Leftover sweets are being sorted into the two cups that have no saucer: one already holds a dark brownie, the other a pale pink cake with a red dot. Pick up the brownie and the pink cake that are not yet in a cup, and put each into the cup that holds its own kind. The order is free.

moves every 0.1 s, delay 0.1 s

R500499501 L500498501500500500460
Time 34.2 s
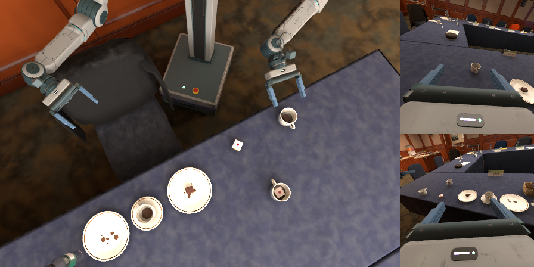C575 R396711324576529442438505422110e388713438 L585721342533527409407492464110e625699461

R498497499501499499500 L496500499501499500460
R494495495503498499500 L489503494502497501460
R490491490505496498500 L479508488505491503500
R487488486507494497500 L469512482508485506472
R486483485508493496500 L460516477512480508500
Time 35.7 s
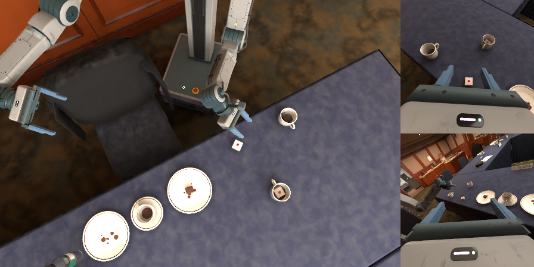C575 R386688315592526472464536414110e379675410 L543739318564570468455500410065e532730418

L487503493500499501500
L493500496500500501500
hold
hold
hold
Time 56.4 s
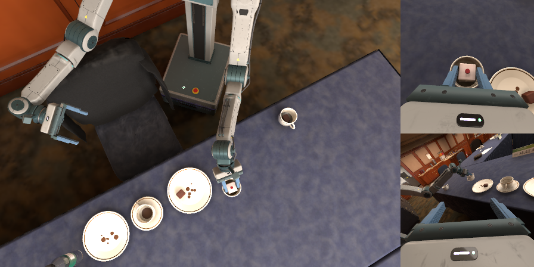C575 R387727315593526473464536414110e379715411 L539772262524575439407500463044e542747383

L557498497499498500500
L558498497500498500500
L557497497500498500500
L557497497500498500500
L557497497499497500500
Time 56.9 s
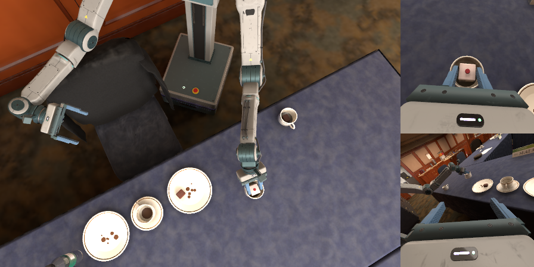C575 R387727315593526473464536414110e379715411 L561772260525575439408500461044e555745383

L556498497
L553500497
L548503498500499499500
L538507499
L527511499
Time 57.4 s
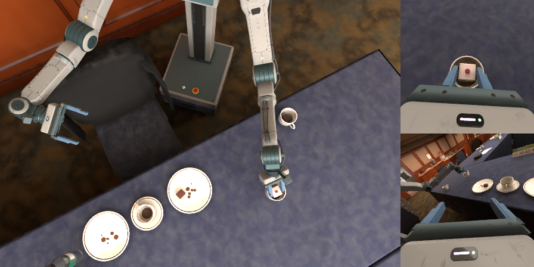C575 R387727315592526473464536414110e379715411 L585774258527575440409500459044e570740382

L516513500
L508513501
L503510502
L500508502
L499506502
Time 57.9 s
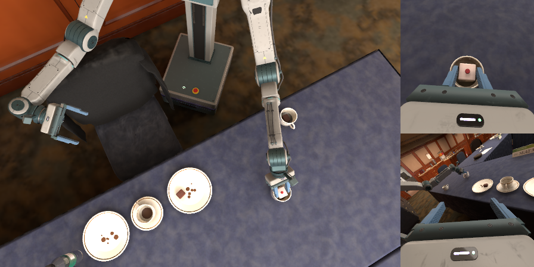C575 R387727315592526473464536414110e379715411 L589780258528575440409500459044e571740382

L499504502
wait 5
L500499501500500500495
hold
hold
hold
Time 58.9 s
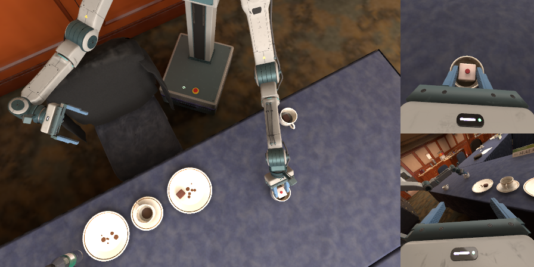C575 R387727316593526473464536414110e379715411 L589781258528575440409500458044e571740382

hold
L499499501
L499497501
L499495501
L500494501
L500494501
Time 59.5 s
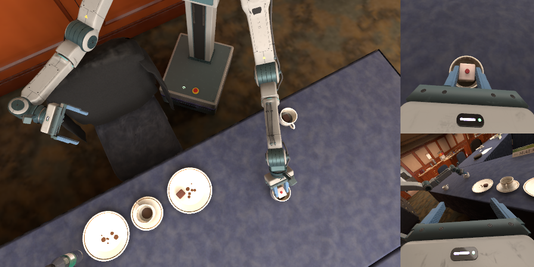C575 R387727315592526473464536414110e379715411 L589781258528575440409500458039e571740382

hold
hold
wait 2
L500497502500500500504
hold
L501497502
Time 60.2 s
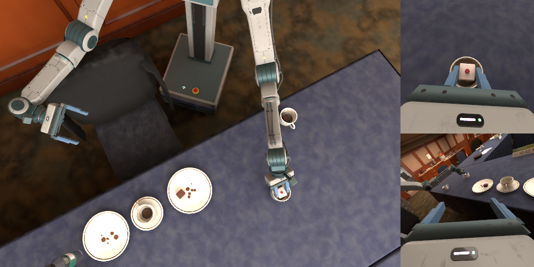C575 R387727315593526473464536414110e379715411 L589780258528575440409500458039e571740382

hold
hold
hold
hold
L499497501
L499491502
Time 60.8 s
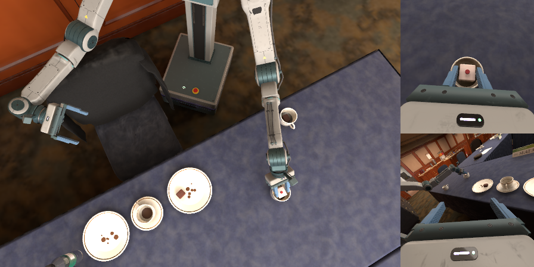C575 R387727315593526473464536414110e379715411 L589780258528575440409500458043e571740382

L499484502
L500481502
L500481501
hold
L500492501
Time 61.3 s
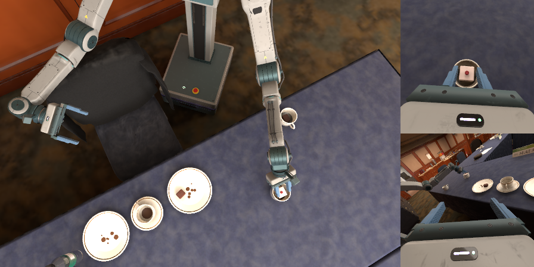C575 R387727316593526473464536414110e379715411 L589774258528575440409500458043e572739382

L500497501
hold
hold
R500490500499500500500 L492495502500500500517
R499481498497500500500 L481492502
R498470495496500501500 L466487502
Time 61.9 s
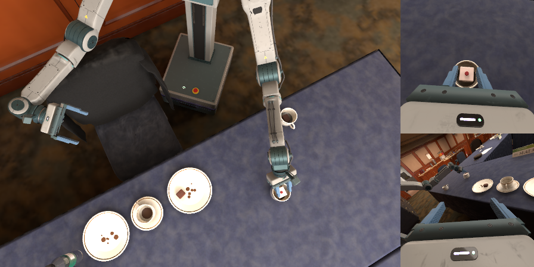C575 R387727315593526473464536414110e379715410 L589773258528575440409500458043e572739382

R497465494495500501500 L455483502499499500500
R496459493495500501500 L445479503
R497456493494500501500 L440477503499498500500
R497451493494500502500 L437476503499498500500
R498449494493500502500 L436476503499498500500
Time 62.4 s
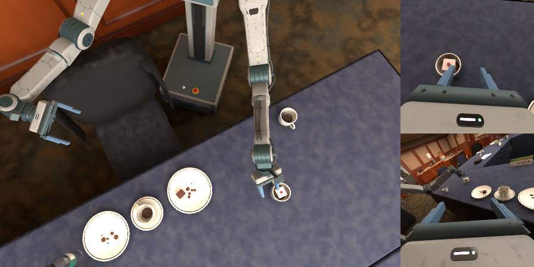C575 R385710312592525471464528411110e378704407 L568766259528574440410500457060e558742381

R498445495493500502500 L436476503499498499500
R498444496492500502500 L437476503
R498442497492501501500 L437477503500498499500
R499441498492501501500 L437476503499498500500
R500441500493500501500 L436477503499498500500
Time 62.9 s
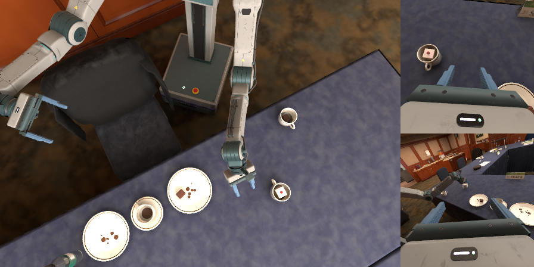C575 R384688309591525468463517409110e377692404 L540757259531574440411500455060e538741378

R500441501492500502500 L437476503499498500500
R501443503493500502500 L437477503
R502445504493500502500 L437477503499498500500
R502447505493500502500 L437477503499498500500
R502450506493500501500 L437477503499498500500
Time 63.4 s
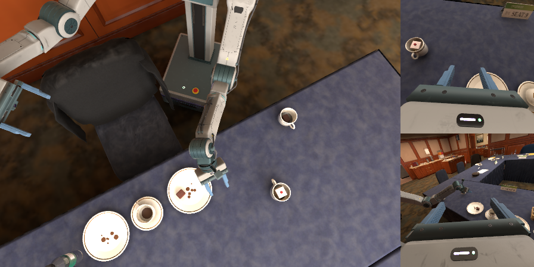C575 R384664308591524465463507407110e377678403 L513748260533573440412500452060e518733376

R502454507494500501500 L437476503499498500500
R503458507495500501500 L438477503
R503463507495500501500 L442478503
R503470506496500501500 L448480503500499500500
R503480505 L459484503
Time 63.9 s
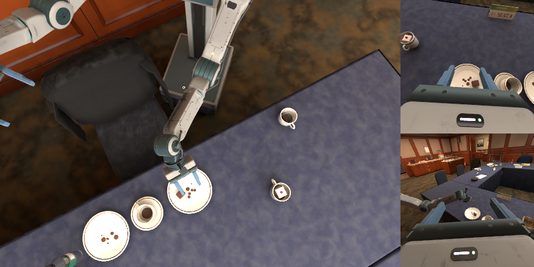C575 R384647310590522464463499407110e377669403 L489739261534572440413500450060e504722375

L470488502
L481492502
L489494501
L494496501
hold
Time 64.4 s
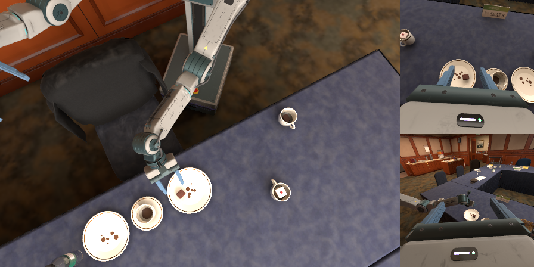C575 R384642311590522463463497407110e377666403 L475734261535572440414500449060e496712374

hold
hold
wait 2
R503499503 L503499502
R504499503 L504499502
hold
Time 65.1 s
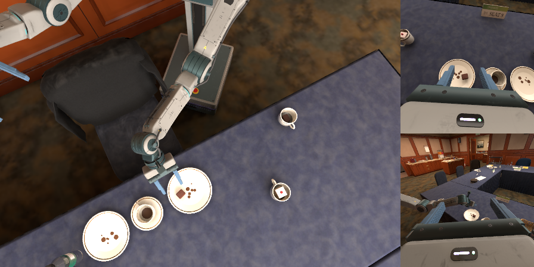C575 R384642311590522463463497407110e377666403 L475734261535572440414500450060e496712374

hold
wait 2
R502500503 L501500501
R502504503e500503500 L501504501e500501498
R502511502e500509500 L502510501e500508498
R502518502e501516500 L502518501e500516498
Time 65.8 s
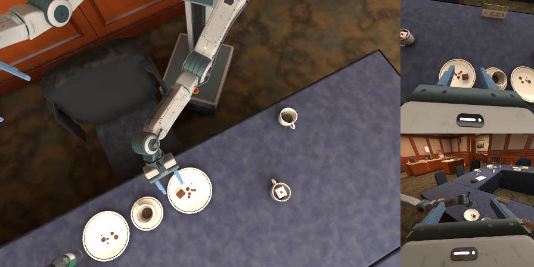C575 R385643311590522463463497407110e377669403 L475735261535572440414500450060e496714374

R502524501e501522500 L501524501e500521498
R502530502e500528500 L501530501e500525499
R502532502e500530500 L501532501e500526499
R502531502e500530500 L501531501e500526499
R502528502e501526500 L502528501e500525499
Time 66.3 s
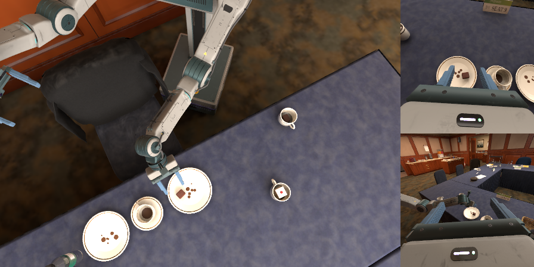C575 R384654311590522463463497407110e377679403 L475746261535572440414500450060e496723374

R502526502e501524500 L502526502e500524498
R502525502e501523500 L502525502e500523499
R502524502e501522500 L501524502e500522498
R502524502e501522500 L501524501e500522498
R502526502e501524500 L501526501e500523498
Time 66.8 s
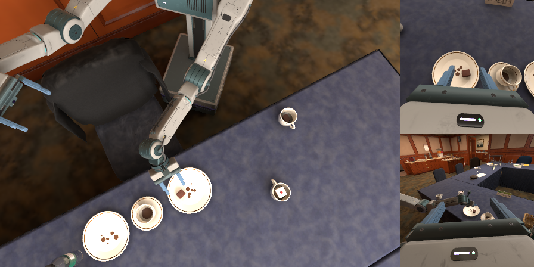C575 R384667311590522463463497407110e377694403 L475759261535572440414500450060e496737374

R502526502e501524500 L501526501e500523498
R502526502e501524500 L501526501e500524498
R502526502e501524500 L501526501e500524498
R502526502e501524500 L501526501e500525498
R502525502e501524500 L502525501e500525498
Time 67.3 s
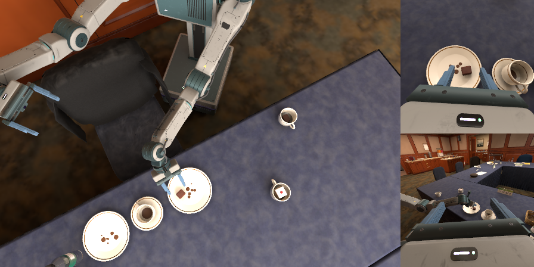C575 R384679311590522463463497407110e377705403 L475771261535572440414500450060e496749374

R502522502e501519500 L502522501e500524498
R502517502e501514500 L502516501e500519498
R503509502 L501509502
hold
hold
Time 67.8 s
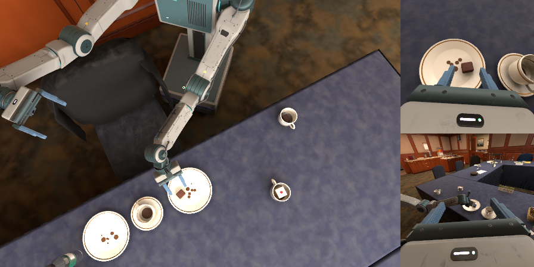C575 R384687311590522463463497407110e377712403 L475779261535572440414500450060e496757374

hold
hold
L502501500
L504506496
L506511491499500500500
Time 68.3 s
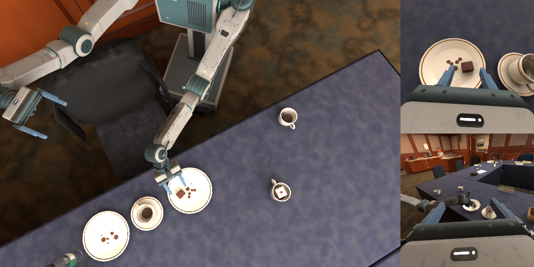C575 R385687311590522463463497407110e377712403 L475780261535572440414500450060e497757373

L508516488
L509518488
L508516491
L506512494500500500500
hold
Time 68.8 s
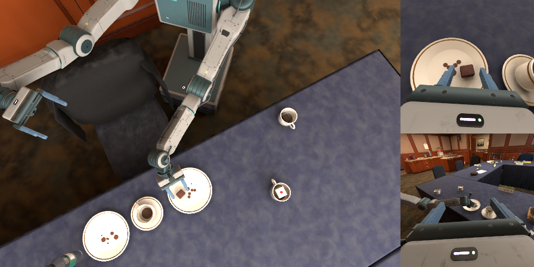C575 R385687311590522463463497407110e377712403 L478787256535572440414500449060e499752371

hold
hold
hold
L502499502500500500473
hold
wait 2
